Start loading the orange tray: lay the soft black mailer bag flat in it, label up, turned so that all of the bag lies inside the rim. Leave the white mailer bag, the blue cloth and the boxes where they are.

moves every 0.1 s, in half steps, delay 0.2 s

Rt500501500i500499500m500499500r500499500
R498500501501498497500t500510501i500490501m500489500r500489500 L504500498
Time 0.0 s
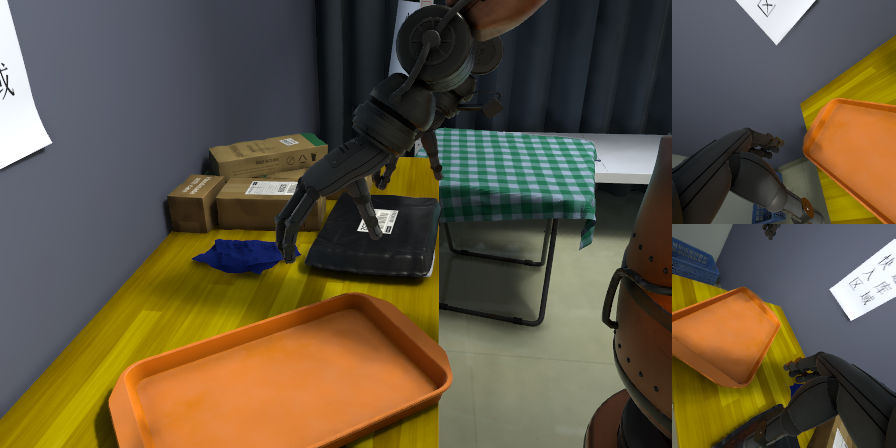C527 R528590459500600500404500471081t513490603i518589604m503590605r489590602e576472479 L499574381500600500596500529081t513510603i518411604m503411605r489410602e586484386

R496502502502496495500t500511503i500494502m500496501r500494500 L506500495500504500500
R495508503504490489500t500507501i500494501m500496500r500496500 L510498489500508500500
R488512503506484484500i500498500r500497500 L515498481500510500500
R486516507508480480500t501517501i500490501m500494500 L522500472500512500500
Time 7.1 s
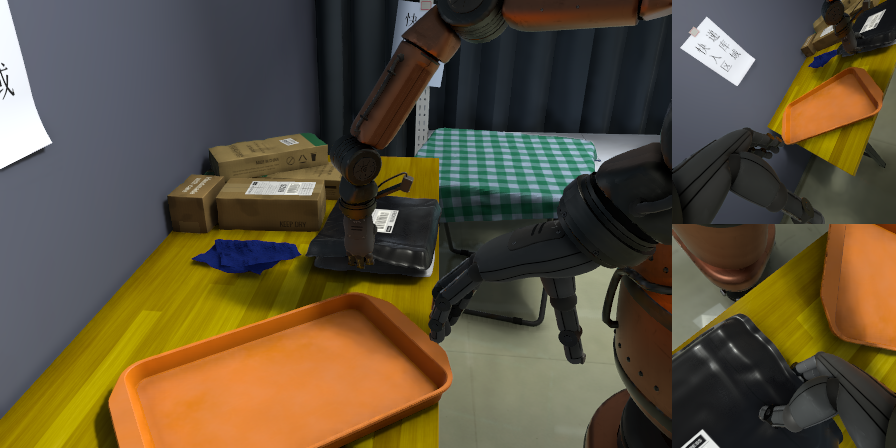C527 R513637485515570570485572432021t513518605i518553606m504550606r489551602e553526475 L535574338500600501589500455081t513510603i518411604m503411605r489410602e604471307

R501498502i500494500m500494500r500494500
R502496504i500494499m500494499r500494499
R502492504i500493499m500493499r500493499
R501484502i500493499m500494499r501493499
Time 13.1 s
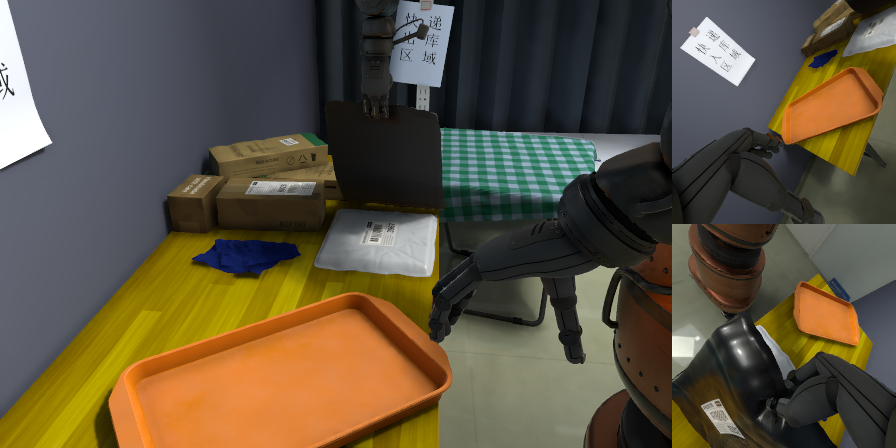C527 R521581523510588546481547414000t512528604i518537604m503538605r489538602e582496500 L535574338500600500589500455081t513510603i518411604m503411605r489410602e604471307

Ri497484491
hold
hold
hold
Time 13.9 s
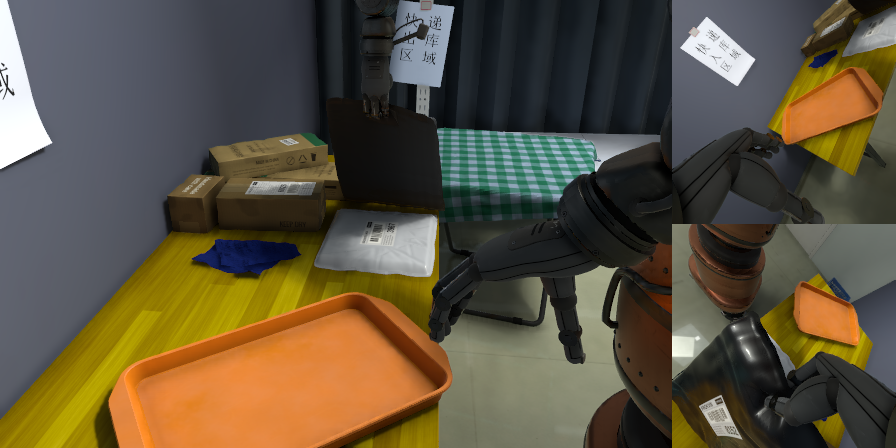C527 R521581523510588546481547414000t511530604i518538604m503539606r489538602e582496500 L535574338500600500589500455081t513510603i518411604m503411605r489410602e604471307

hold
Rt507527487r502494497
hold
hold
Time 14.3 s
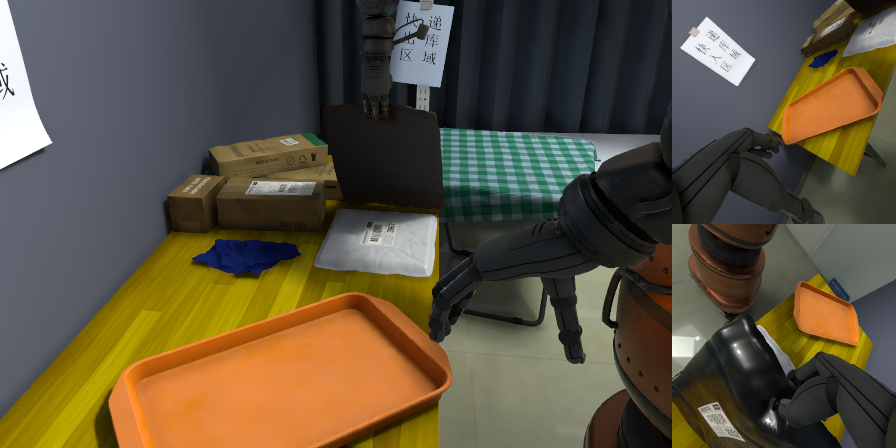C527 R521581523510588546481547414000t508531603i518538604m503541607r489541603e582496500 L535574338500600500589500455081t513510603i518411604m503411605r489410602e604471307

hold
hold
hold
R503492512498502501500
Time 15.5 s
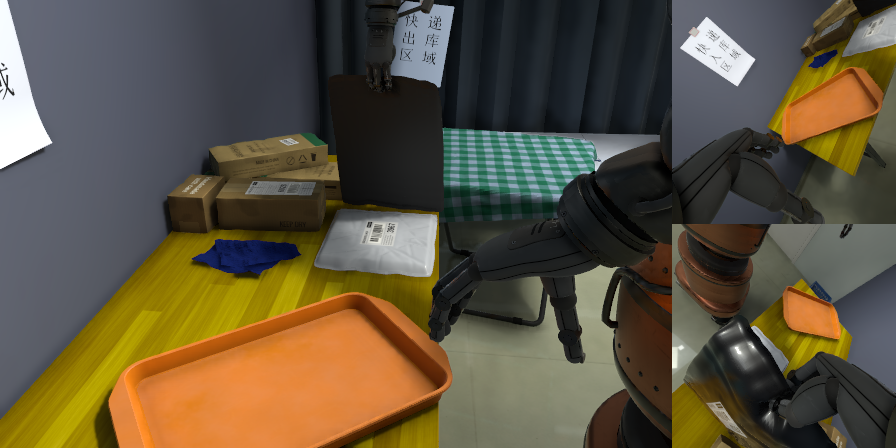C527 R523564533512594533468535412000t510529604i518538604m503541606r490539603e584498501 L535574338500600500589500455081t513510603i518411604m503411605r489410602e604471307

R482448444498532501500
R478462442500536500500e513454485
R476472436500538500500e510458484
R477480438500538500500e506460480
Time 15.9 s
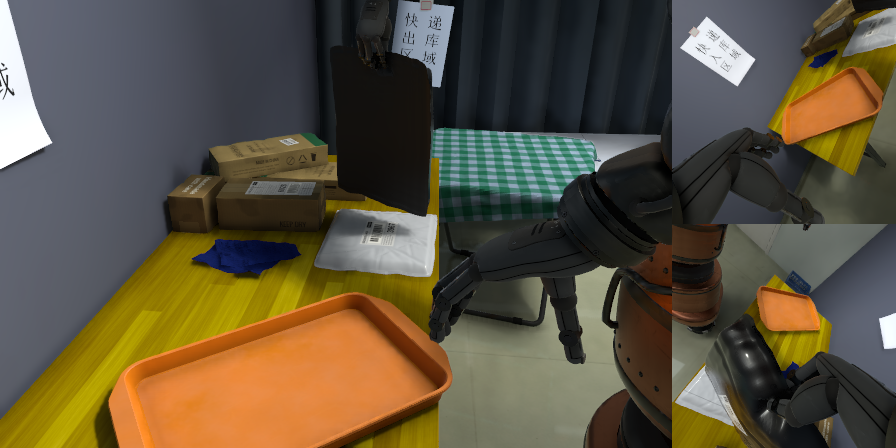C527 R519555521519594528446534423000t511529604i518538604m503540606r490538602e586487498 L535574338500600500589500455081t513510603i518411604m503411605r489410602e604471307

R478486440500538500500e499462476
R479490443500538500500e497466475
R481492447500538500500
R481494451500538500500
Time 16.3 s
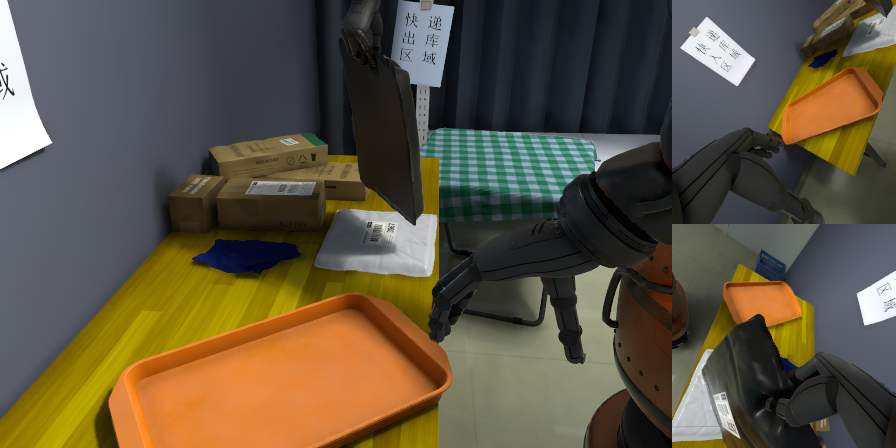C527 R514552509526594522429534439000t511529604i518538604m503540606r490537601e587478493 L535574338500600501589500455081t513510603i518411604m503411605r489410602e604471307

R483494455500538500500
R483496455501538497500
R483498455501540497500
R482498453500540500500
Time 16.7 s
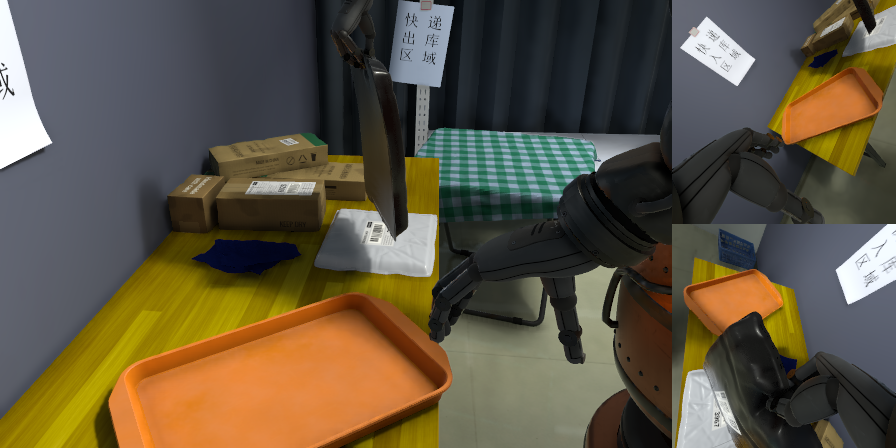C527 R510552499532594514414534462000t512529604i518539604m503540606r490537601e585473487 L535574338500600500589500455081t513510603i518411604m503411605r489410602e604471307

R484498452500538500500
R485500454502538499500
R484500457502538499500
R483500455499538498500
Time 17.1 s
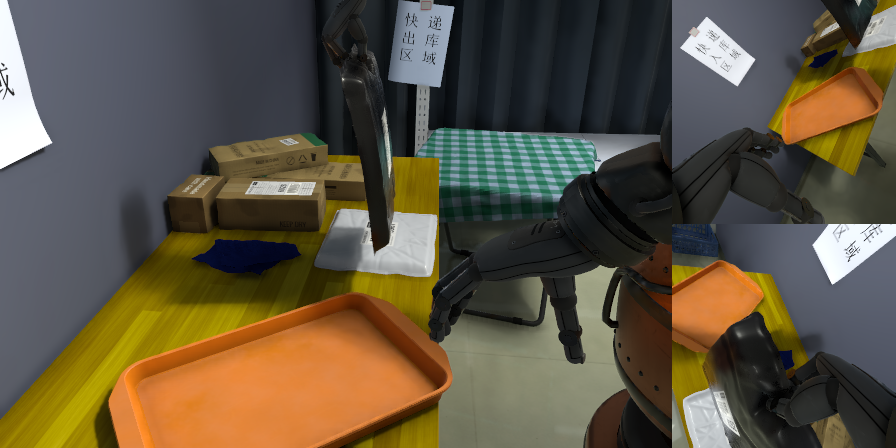C527 R506552487535594503407535492000t512529604i518539604m503540606r490537601e582469481 L535574338500600500589500455081t513510603i518411604m503411605r489410602e604471307

R483500455499540498500
R485500456499538498500
R485500454499538498500
R483500455501540497500
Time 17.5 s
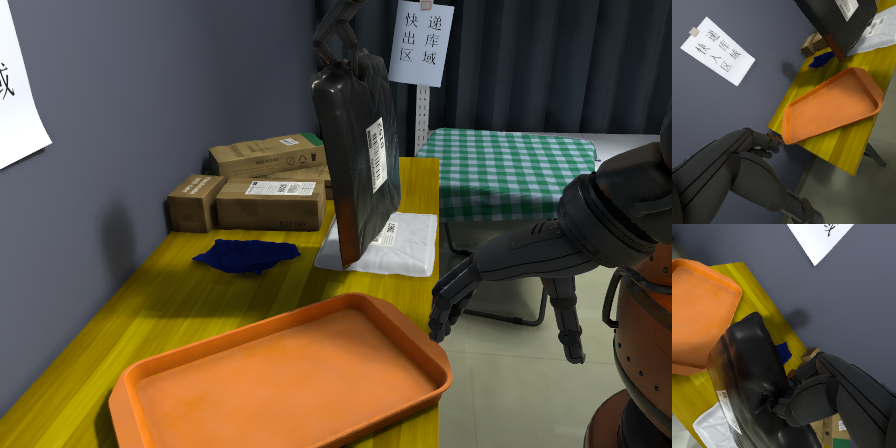C527 R503553478535593494408536516000t512529604i518539604m503540606r490537601e579467474 L535574338500600500589500455081t513510603i518411604m503411605r489410602e604471307

R483500455501540497500
R485500454500538500500
R485500456500538500500
R485500456499538498500
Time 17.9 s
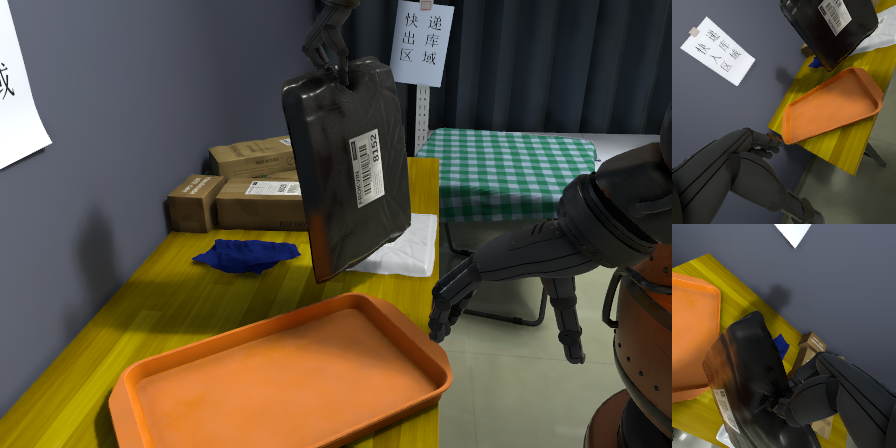C527 R499553468533593484417537542000t512529604i518539604m503539606r490537601e574466468 L535574338500600500589500455081t513510603i518411604m503411605r489410602e604471307

R483502455497538499500
R483502455497538499500
R485500456499538498500e480510476
R487500455499540498500
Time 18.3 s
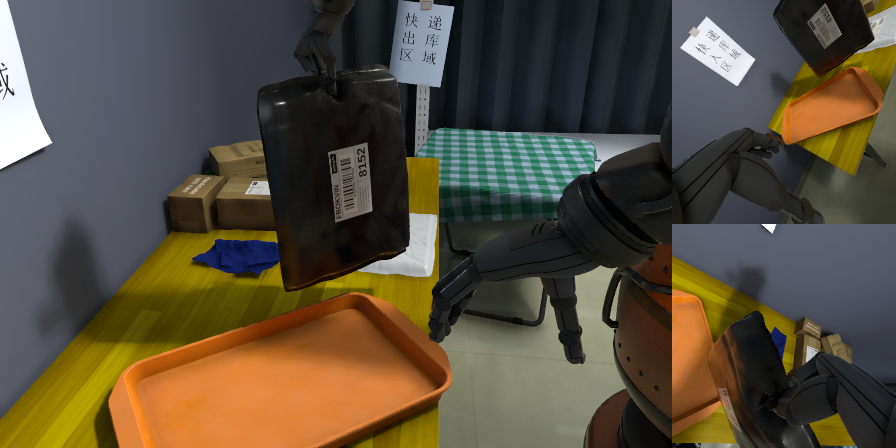C527 R495554457527593474433538564000t512529604i518539604m503539606r490537601e569467461 L535574338500600500589500455081t513510603i518411604m503411605r489410602e604471307

R485500456499540498500
R485500454497538499500
R485500454498538501500
R485500456500540500500
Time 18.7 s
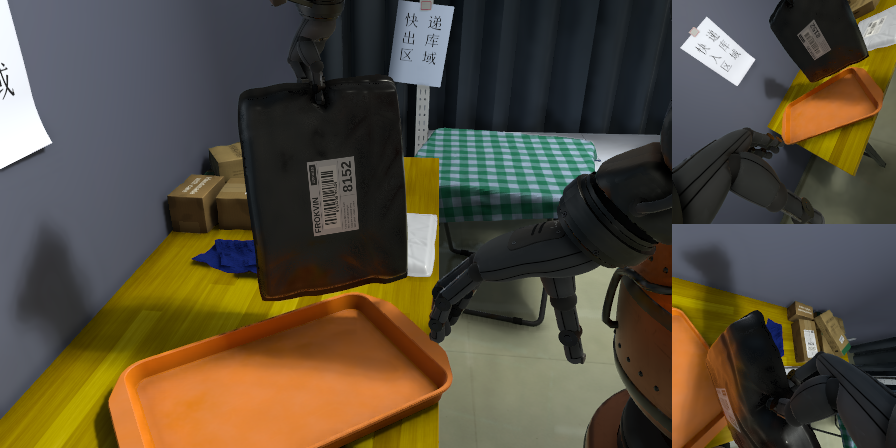C527 R491554446518592465458539582000t512529604i518539604m503539606r490537601e564470455 L535574338500600500589500455081t513510603i518411604m503411605r489410602e604471307

R486500453497538499500
R486502453497538499500
R485502456497538499500
R486500453497538499500
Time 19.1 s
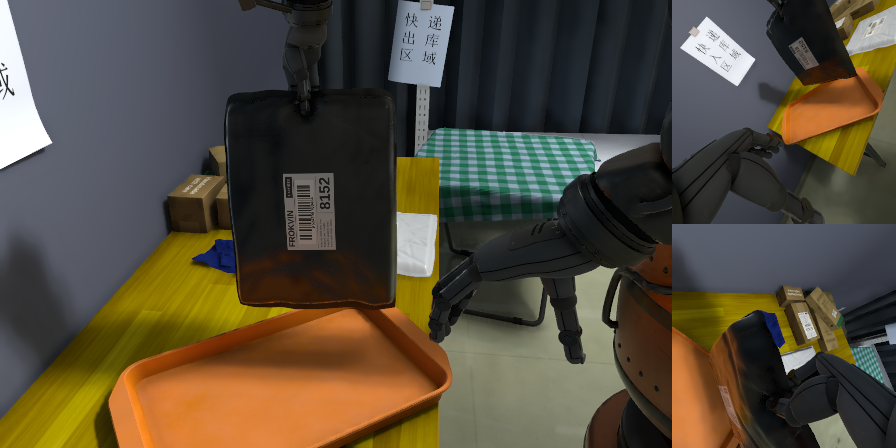C527 R487555435507591460484540590000t512529604i518539604m503539606r490536601e559473447 L535574338500600500589500455081t513510603i518411604m503411605r489410602e604471307

R486500453498538501500
R487500455498538501500
R487500455496538500500
R485500454496538502500
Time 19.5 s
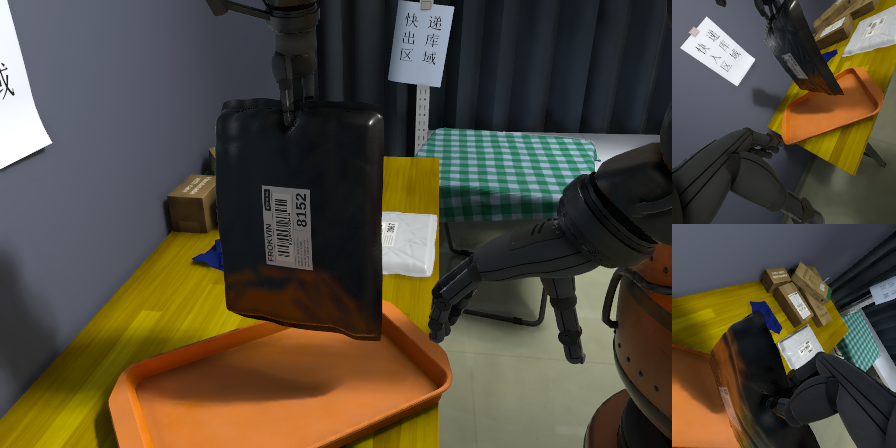C527 R484556426497591458508542591000t512529604i518539604m503539606r490536601e555477439 L535574338500600500589500455081t513510603i518411604m503411605r489410602e604471307

R485500454498538501500
R487500455498538501500
R488502457496538502500
R489500463496538502500
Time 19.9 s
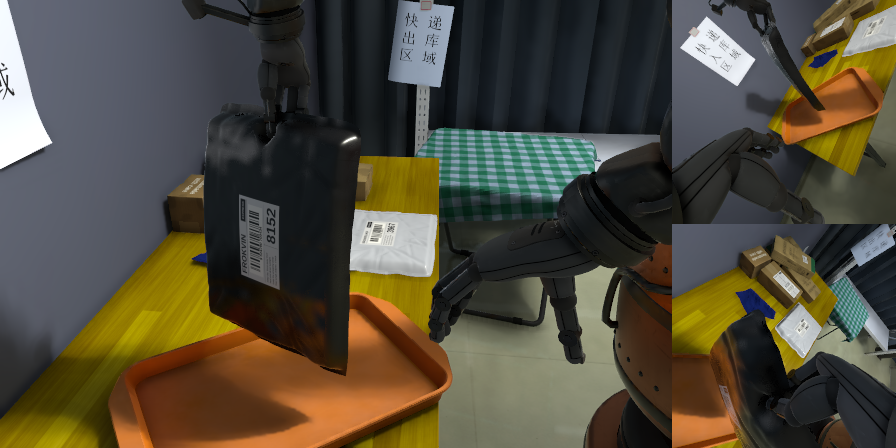C527 R480556416484590460533543584000t512529604i518539604m503539606r490536601e552484432 L535574338500600501589500455081t513510603i518411604m503411605r489410602e604471307

R491500467498538501500
R492500470499534503500
R494500474499532503500
R495498480498526501500
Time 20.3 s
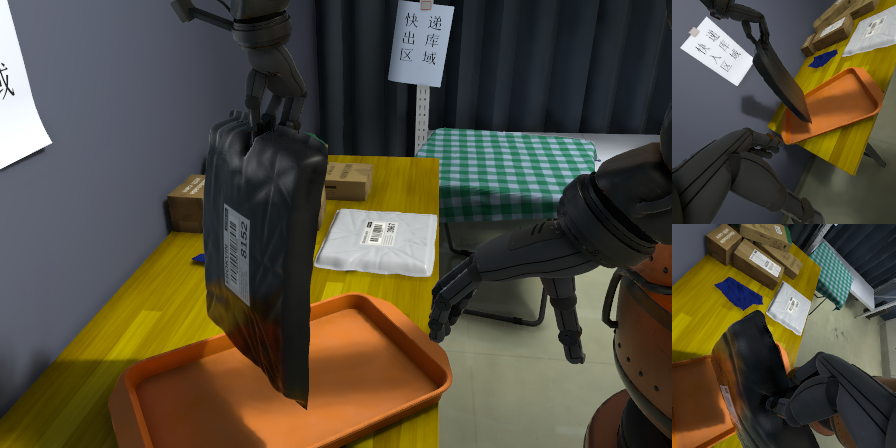C527 R477557409472589464555545570000t512529604i518539604m503539606r490536601e549489425 L535574338500600501589500455081t513510603i518411604m503411605r489410602e604471307

R498498486500520500500
R497498490500514500500
R499496494498510501500
hold
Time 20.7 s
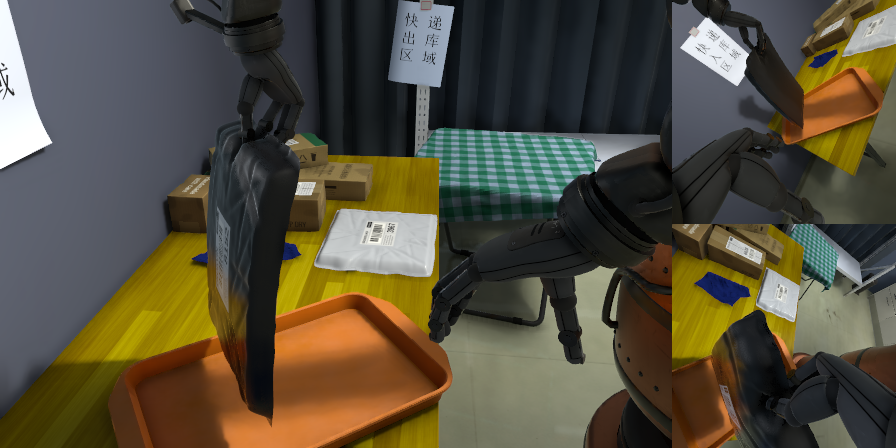C527 R476557405467589469566545560000t512529604i518539604m503539606r490536601e548494422 L535574338500600501589500455081t513510603i518411604m503411605r489410602e604471307

hold
hold
hold
hold
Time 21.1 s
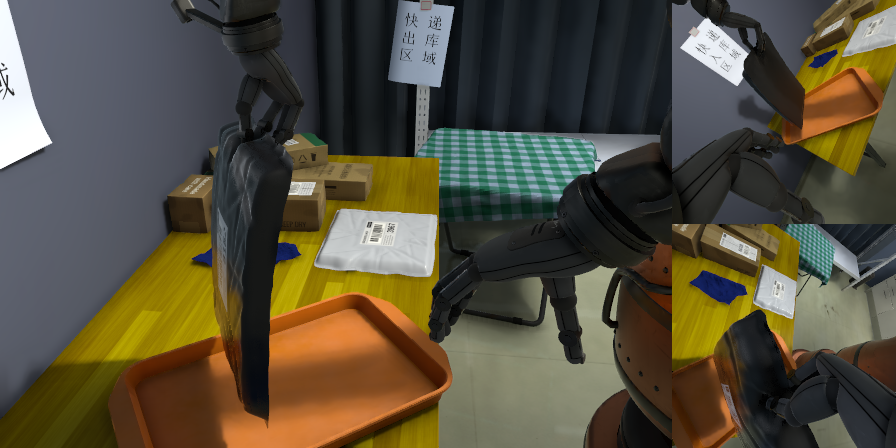C527 R476557405466589469567546559000t512529604i518539604m503539606r490536601e548494422 L535574338500600501589500455081t513510603i518411604m503411605r489410602e604471307

hold
hold
hold
hold
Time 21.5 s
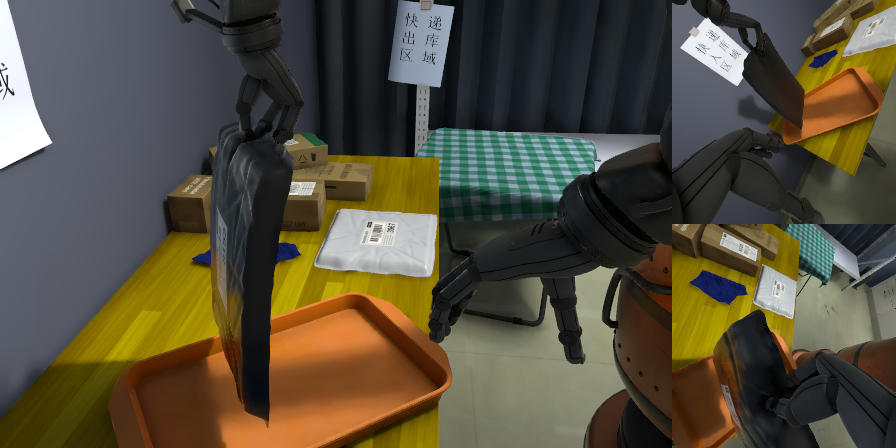C527 R476557405466589469567546559000t512529604i518539604m503539606r490536601e548494422 L535574338500600501589500455081t513510603i518411604m503411605r489410602e604471307

hold
hold
hold
hold
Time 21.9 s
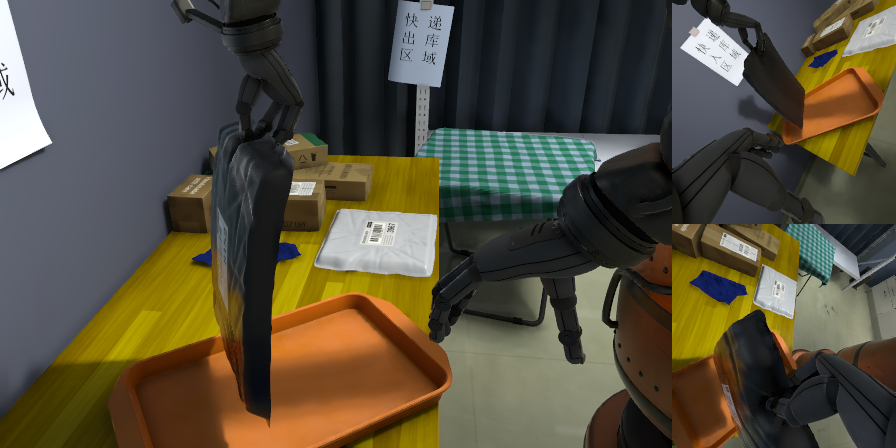C527 R476557405466589469567546559000t512529604i518539604m503539606r490536601e548494422 L535574338500600501589500455081t513510603i518411604m503411605r489410602e604471307

hold
hold
hold
hold
hold
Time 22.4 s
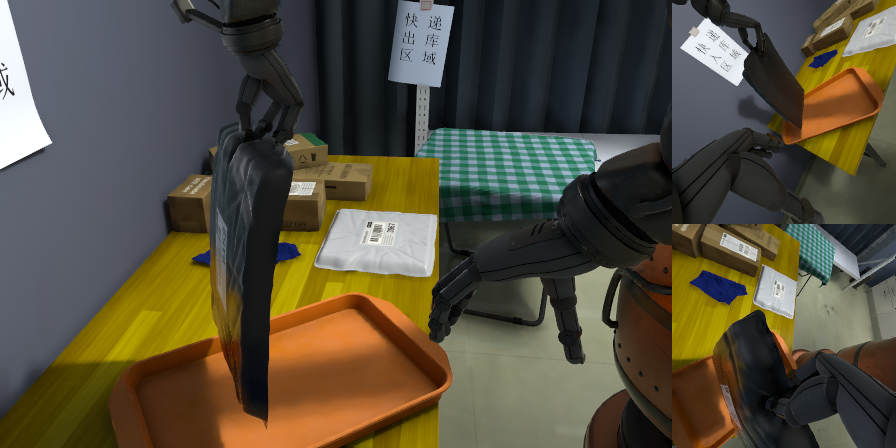C527 R476557405466589469567546559000t512529604i518538604m503539606r490536601e548494422 L535574338500600501589500455081t513510603i518411604m503411605r489410602e604471307

hold
hold
R500498500
hold
hold
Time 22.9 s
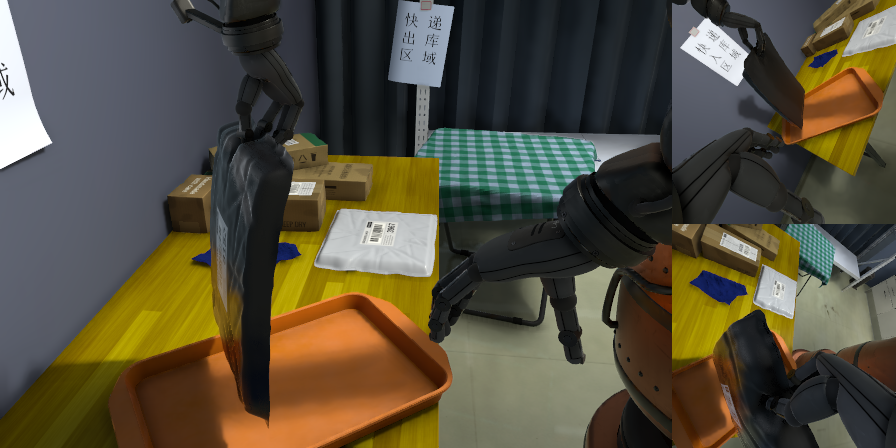C527 R476557405466589469567546559000t512529604i518538604m503539606r490536601e548494422 L535574338500600501589500455081t513510603i518411604m503411605r489410602e604471307

hold
hold
hold
hold
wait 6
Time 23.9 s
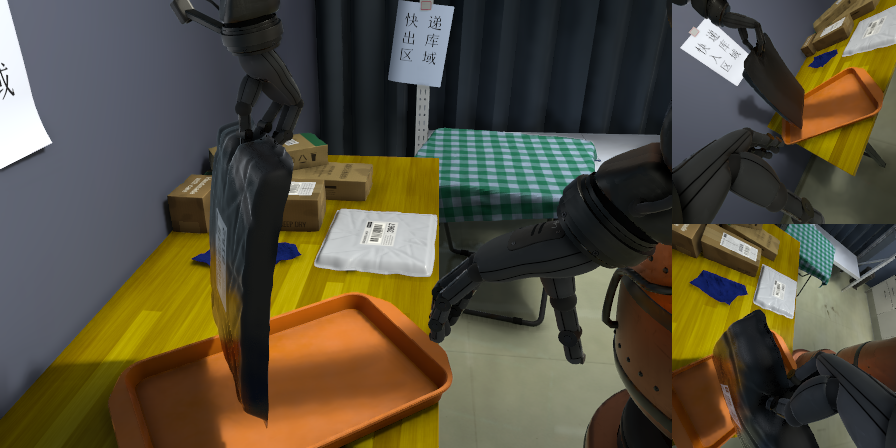C527 R476557405466589469567546559000t512529604i518538604m503539606r490536601e548494422 L535574338500600501589500455081t513510603i518411604m503411605r489410602e604471307

hold
hold
hold
hold
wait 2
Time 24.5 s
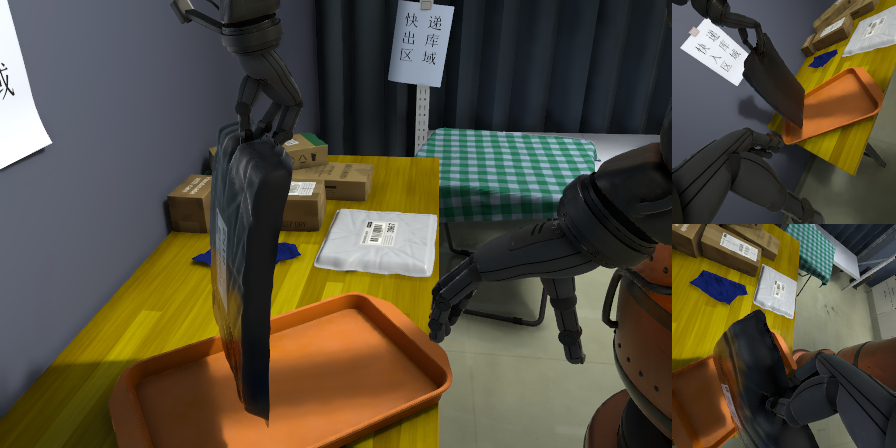C527 R476557405466589469567546559000t512529604i518538604m503539606r490536601e548494422 L535574338500600501589500455081t513510603i518411604m503411605r489410602e604471307

hold
hold
hold
hold
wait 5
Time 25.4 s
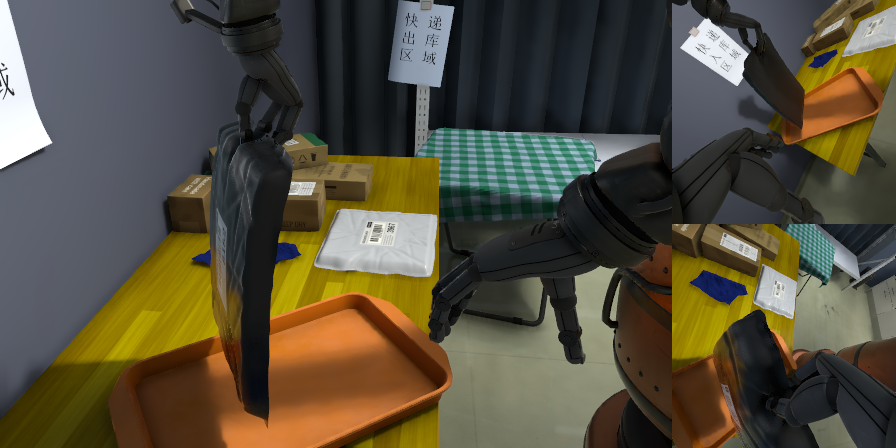C527 R476557405466589469567546559000t512529604i518538604m503539606r490536601e548494422 L535574338500600501589500455081t513510603i518411604m503411605r489410602e604471307

hold
hold
hold
hold
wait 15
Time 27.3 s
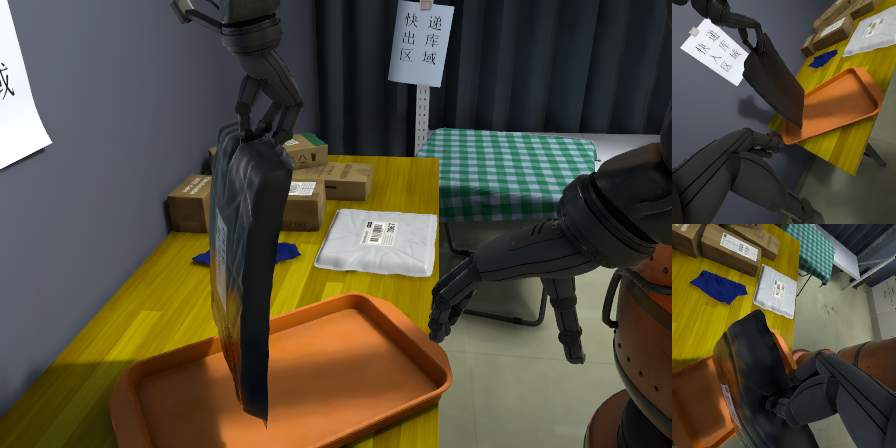C527 R476557405466589469567546559000t512529604i518538604m503539606r490536601e548494422 L535574338500600501589500455081t513510603i518411604m503411605r489410602e604471307

hold
hold
hold
hold
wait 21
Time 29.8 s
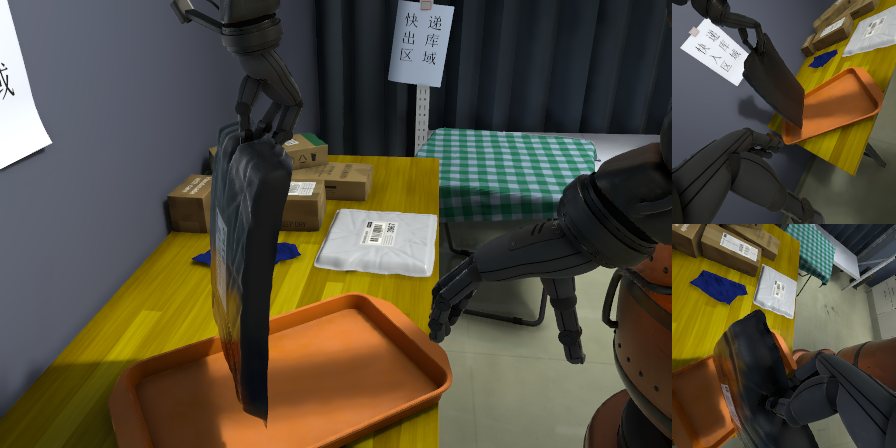C527 R476557405466589469567546559000t512529604i518538604m503539606r490536601e548494422 L535574338500600501589500455081t513510603i518411604m503411605r489410602e604471307

hold
hold
hold
hold
hold
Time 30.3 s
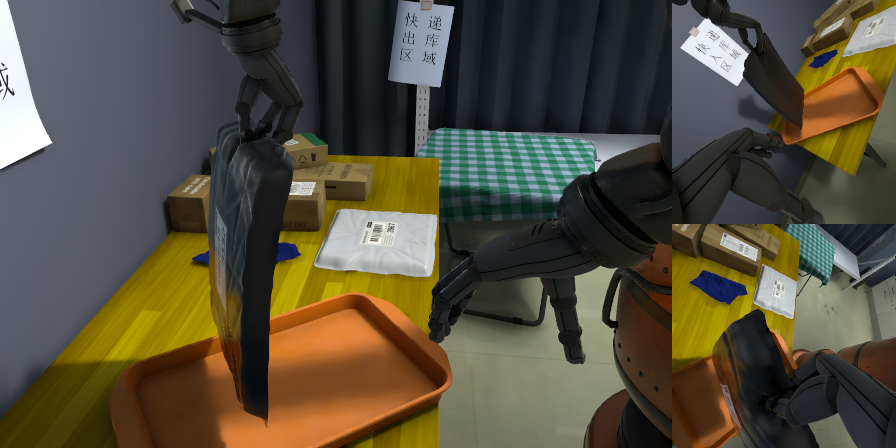C527 R476557405466589469567546559000t512529604i518538604m503539606r490536601e548494422 L535574338500600501589500455081t513510603i518411604m503411605r489410602e604471307

hold
hold
hold
hold
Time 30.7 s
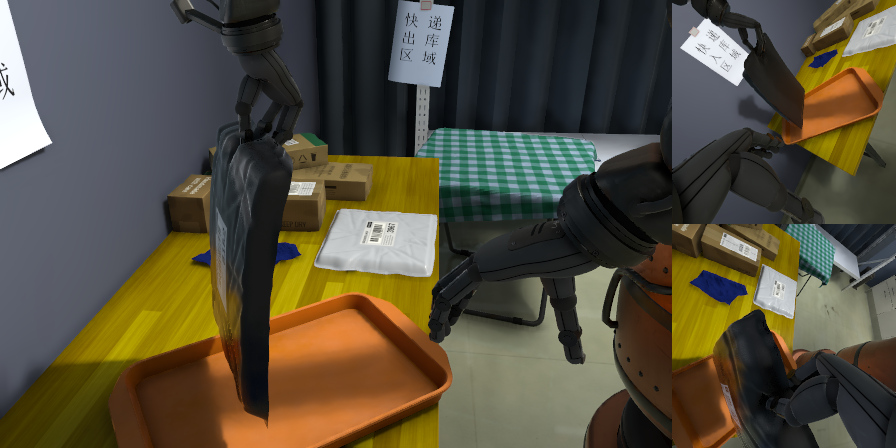C527 R476557405466589469567546559000t512529604i518538604m503539606r490536601e548494422 L535574338500600501589500455081t513510603i518411604m503411605r489410602e604471307

hold
hold
hold
hold
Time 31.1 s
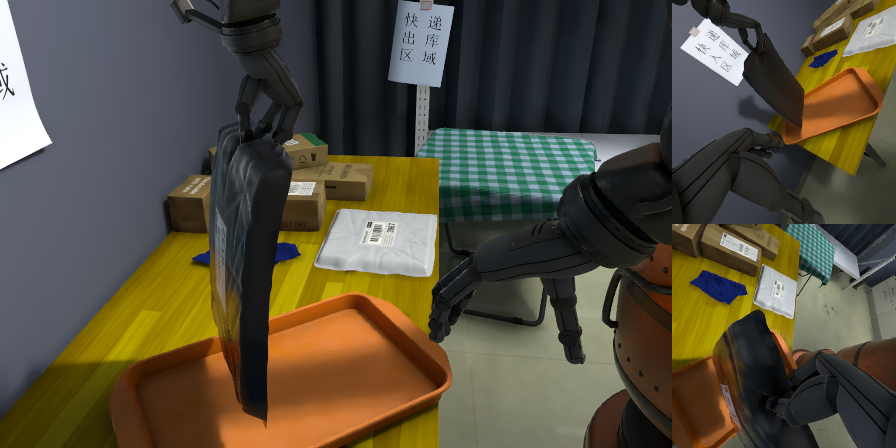C527 R476557405466589469567546559000t512529604i518538604m503539606r490536601e548494422 L535574338500600501589500455081t513510603i518411604m503411605r489410602e604471307

R497498499499498503500t504527487i497484491m501490494
R495500498496496506500t504525489i498486493m501491495r500499499
R490504494493496508500t503523490i498487493
R488510493491494509500t503521492i498487494m501492496
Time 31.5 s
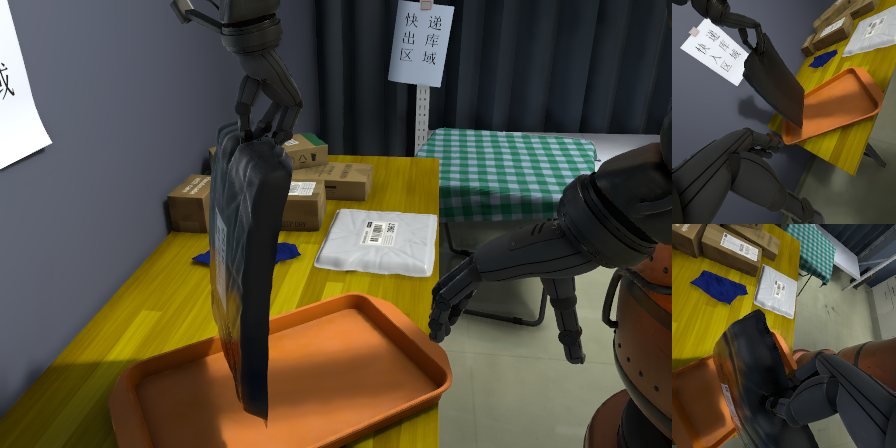C527 R475557404465588468565548559000t512529604i518539604m504540606r490536601e548493422 L535574338500600501589500455081t513510603i518411604m503411605r489410602e604471307

R484522490488492512500t503520492r500499500
R481534489486490513500t503520492i498488494r500499500e494504520
R485544492490492511500r500499500
R492550497493494508500t503521493i498490495m497493496
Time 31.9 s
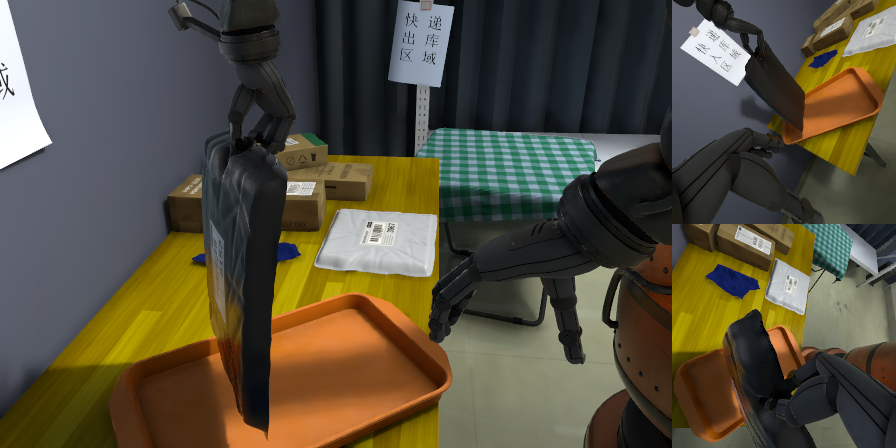C527 R472562402460582459557557558000t512527605i518538604m507540606r490537602e547494425 L535574338500600501589500455081t513510603i518411604m503411605r489410602e604471307

R513548505494498505500t503520493
R533544517495500504500
R547538528495502504500
R559536534495504504500
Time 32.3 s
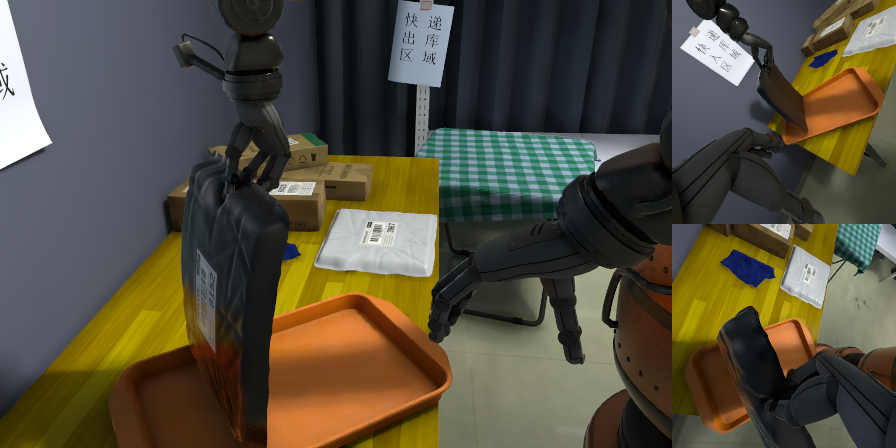C527 R472572402458578454554562557000t511526605i519538604m502539606r489537602e548492429 L535574338500600501589500455081t513510603i518411604m503411605r489410602e604471307

R568538536495504504500
R573544536495504504500t503520493
R568556534495504504500
R560568529495504504500e503496505
